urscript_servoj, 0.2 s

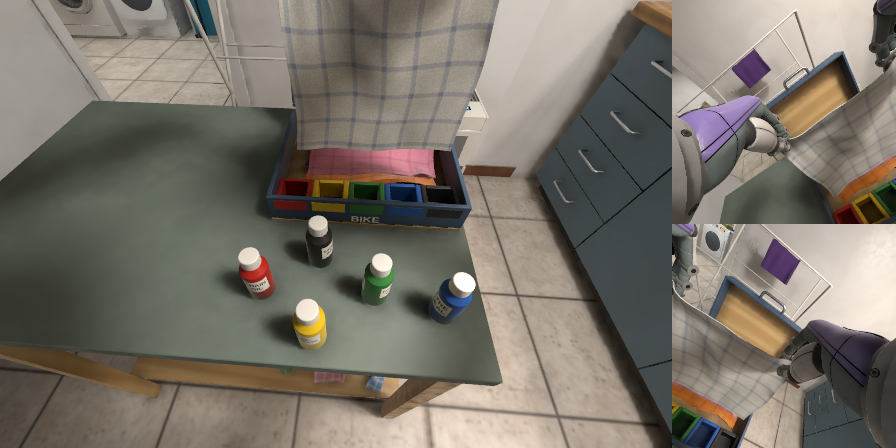R joints 137 36 -62 102 64 -98 54, 573 -110 352, 21 1 -98, 98 6 21, 0, tips 15 48 123, 21 62 125, 4 62 125, -12 56 121. L joints 142 35 -69 101 67 -94 58, 575 90 352, 21 -1 -98, -98 5 -21, 0, tips 15 -49 124, 21 -60 126, 4 -59 125, -12 -52 120. Torso joints 322. Base. Head 5 52. Camera 189 6 395, 61 5 -79, 9 -100 0
servoj([2.3828, 0.6296, -1.0815, 1.7815, 1.1193, -1.7118, 0.9484]) # right
rq_move(255) # right
set_thumb([0.015, 0.048, 0.123]) # right
set_index([0.021, 0.062, 0.125]) # right
set_middle([0.004, 0.062, 0.125]) # right
set_ring([-0.012, 0.056, 0.121]) # right
servoj([2.4697, 0.6080, -1.2013, 1.7598, 1.1689, -1.6493, 1.0126]) # left
rq_move(255) # left
set_thumb([0.015, -0.049, 0.124]) # left
set_index([0.021, -0.060, 0.126]) # left
set_middle([0.004, -0.059, 0.125]) # left
set_ring([-0.012, -0.052, 0.120]) # left
set_torso([0.322])
set_base([0.000, 0.000, 0.0000])
set_head([0.0874, 0.9070])

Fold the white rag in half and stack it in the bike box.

servoj([2.3843, 0.6280, -1.0816, 1.7830, 1.1193, -1.7140, 0.9505]) # right
set_thumb([0.016, 0.060, 0.118]) # right
set_index([0.021, 0.053, 0.122]) # right
set_middle([0.004, 0.059, 0.124]) # right
servoj([2.4699, 0.6109, -1.1999, 1.7629, 1.1701, -1.6500, 1.0131]) # left
set_thumb([0.017, -0.065, 0.117]) # left
set_index([0.020, -0.048, 0.122]) # left
set_middle([0.004, -0.055, 0.123]) # left
set_base([0.004, -0.011, 0.0000])
set_head([0.0894, 0.9068])
